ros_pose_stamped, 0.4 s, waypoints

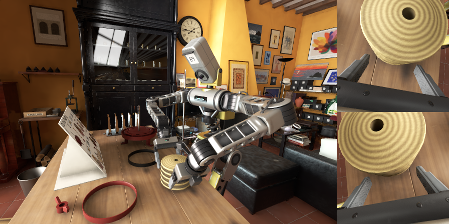R 419 177 45, 6 54 -84, 99 -12 0, 94. L 436 320 45, -6 -54 -84, -99 12 0, 94. Base. Camera 742 758 425, -46 -86 -20, -88 47 2
right_pose: {position: {x: 0.4186, y: 0.1766, z: 0.0448}, orientation: {x: -0.716, y: -0.638, z: -0.211, w: 0.189}}
right_gripper: {position: 0.0940}
left_pose: {position: {x: 0.4356, y: 0.3199, z: 0.0446}, orientation: {x: 0.637, y: -0.716, z: 0.189, w: 0.212}}
left_gripper: {position: 0.0940}
base: {forward: 0.0000, left: 0.0000, turn_left: 0.000}

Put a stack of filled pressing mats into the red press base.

right_pose: {position: {x: 0.4197, y: 0.1903, z: 0.0276}, orientation: {x: -0.717, y: -0.637, z: -0.211, w: 0.188}}
left_pose: {position: {x: 0.4340, y: 0.3061, z: 0.0271}, orientation: {x: 0.638, y: -0.716, z: 0.189, w: 0.211}}
